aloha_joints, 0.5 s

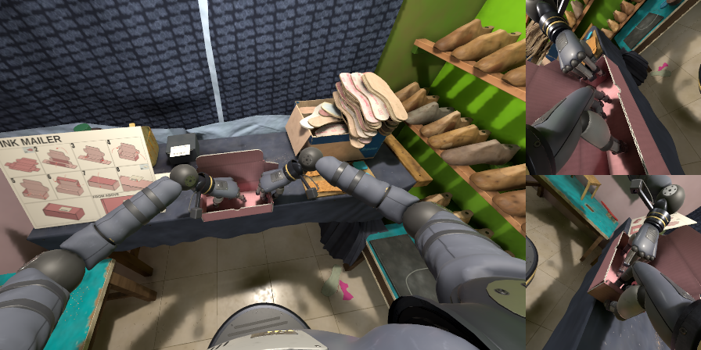R joints 41 37 -55 89 88 -60 -61, 508 -97 778, 8 13 -99, 1 99 13, 6, tips 15 29 124, 17 49 122, 6 50 71, -10 43 58, -21 41 52. L joints 45 28 -62 88 70 -57 -44, 519 36 765, 15 1 -99, -7 100 0, 59, tips 11 3 124, 14 -99 125, 6 -44 73, -10 -41 65, -21 -40 58. Torso joints 669. Base. Head -10 50. Camera 123 -13 1376, 64 -11 -76, -17 -98 0
[0.789, 0.494, -1.083, 1.544, 1.218, -1.003, -0.774, 0.62, 0.011, 0.003, 0.124, 0.014, -0.099, 0.125, 0.006, -0.044, 0.073, -0.010, -0.041, 0.065, -0.021, -0.040, 0.058, 0.722, 0.650, -0.962, 1.545, 1.543, -1.041, -1.071, 0.06, 0.015, 0.029, 0.124, 0.017, 0.049, 0.122, 0.006, 0.050, 0.071, -0.010, 0.043, 0.058, -0.021, 0.041, 0.052, 0.669, 0.000, 0.000, 0.000, -0.176, 0.872]

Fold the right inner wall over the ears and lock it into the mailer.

[0.773, 0.490, -1.086, 1.508, 1.233, -0.987, -0.809, 0.61, 0.015, 0.004, 0.124, 0.014, -0.097, 0.125, 0.006, -0.044, 0.073, -0.010, -0.041, 0.065, -0.021, -0.040, 0.058, 0.626, 0.654, -0.841, 1.462, 1.771, -1.024, -1.307, 0.00, 0.022, 0.068, 0.104, 0.022, 0.028, 0.109, 0.006, 0.048, 0.068, -0.010, 0.043, 0.057, -0.021, 0.041, 0.052, 0.668, 0.000, 0.000, -0.001, -0.176, 0.872]
